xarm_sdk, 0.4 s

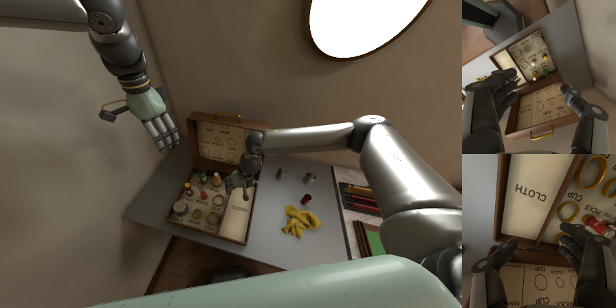R 489 -92 127, 17 12 -98, -4 99 11, 70, tips 0 -44 145, 23 42 147, 0 43 147, -23 42 147. L 504 150 457, 0 -1 -100, 81 59 0, 73, tips 0 46 145, 23 -44 146, 0 -45 147, -23 -44 146. Base. Head -8 48. Camera 134 -11 765, 66 -9 -75, -14 -99 0
right.set_servo_cartesian([488.7, -92.5, 127.0, 173.5, 10.2, -178.9])
right.set_gripper_position(469)
right.move_thumb(0.0, -44.1, 145.3)
right.move_index(23.0, 42.3, 146.9)
right.move_middle(0.0, 43.2, 147.0)
right.move_ring(-23.0, 41.9, 146.8)
left.set_servo_cartesian([503.8, 150.0, 457.2, -179.9, 0.4, 126.0])
left.set_gripper_position(495)
left.move_thumb(0.0, 46.3, 144.8)
left.move_index(23.0, -44.4, 146.5)
left.move_middle(0.0, -44.8, 146.5)
left.move_ring(-23.0, -44.3, 146.4)
base.move(0.0, 0.0, 0.0)
head.move(-7.8, 48.0)

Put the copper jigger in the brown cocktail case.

right.set_servo_cartesian([470.6, -194.4, 126.5, 175.7, 7.0, -178.5])
right.move_thumb(0.0, -44.6, 145.0)
right.move_index(23.0, 42.2, 146.7)
right.move_middle(0.0, 43.6, 147.0)
right.move_ring(-23.0, 41.6, 146.8)
left.set_servo_cartesian([503.6, 149.6, 457.7, -180.0, 0.5, 126.0])
left.set_gripper_position(491)
left.move_thumb(0.0, 45.9, 144.6)
left.move_index(23.0, -44.6, 146.1)
left.move_middle(0.0, -45.3, 146.5)
left.move_ring(-23.0, -44.4, 146.2)
